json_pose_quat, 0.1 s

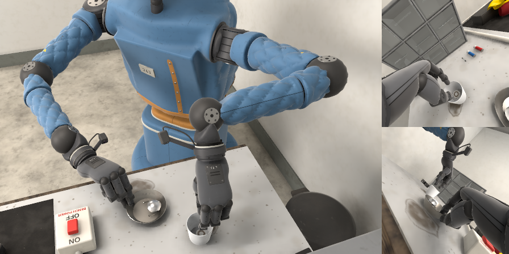R 680 188 26, 24 61 -76, 13 75 64, 0, tips 16 40 123, 24 52 125, 6 45 63, -14 43 57. L 664 383 77, 7 -4 -100, -75 -66 -2, 8, tips 17 -29 123, 25 -63 125, 6 -44 75, -13 -40 67. Camera 1032 535 705, -66 -33 -68, -45 89 0
{"right": {"position": [0.680, 0.188, 0.026], "rotation": [0.091, 0.103, 0.932, 0.336], "gripper": 0.000, "thumb": [0.016, 0.040, 0.123], "index": [0.024, 0.052, 0.125], "middle": [0.006, 0.045, 0.063], "ring": [-0.014, 0.043, 0.057]}, "left": {"position": [0.664, 0.383, 0.077], "rotation": [0.005, 0.910, -0.414, 0.039], "gripper": 0.008, "thumb": [0.017, -0.029, 0.123], "index": [0.025, -0.063, 0.125], "middle": [0.006, -0.044, 0.075], "ring": [-0.013, -0.040, 0.067]}}

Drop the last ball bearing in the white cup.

{"right": {"thumb": [0.019, 0.050, 0.119], "index": [0.023, 0.043, 0.122], "ring": [-0.013, 0.043, 0.057]}, "left": {"position": [0.660, 0.365, 0.082], "rotation": [0.007, 0.917, -0.397, 0.041], "index": [0.025, -0.064, 0.125]}}
